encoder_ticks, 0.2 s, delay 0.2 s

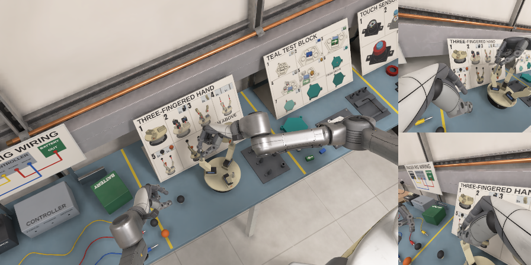R joints 46 23 -55 96 29 -49 81, 675 107 230, -5 65 -75, 99 12 4, 0, tips 17 41 134, 17 60 135, 7 49 68, -12 46 60. L joints 63 76 -104 94 16 19 111, 621 298 196, -16 -62 -77, -97 25 0, 10, tips 15 -32 134, 16 -70 136, 7 -46 80, -11 -43 71. Torso joints 874. Camera 131 446 1407, 44 -27 -85, -59 -81 -5
2572,2305,1423,3145,2375,1487,2969,0,17,41,134,17,60,135,7,49,68,-12,46,60,2760,2908,868,3117,2227,2259,3308,10,15,-32,134,16,-70,136,7,-46,80,-11,-43,71,874

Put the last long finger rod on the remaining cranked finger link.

2565,2302,1422,3138,2371,1495,2966,0,18,52,130,19,48,131,7,49,68,-12,46,60,2760,2908,868,3117,2227,2259,3308,10,16,-32,134,16,-69,136,7,-47,80,-11,-43,71,874
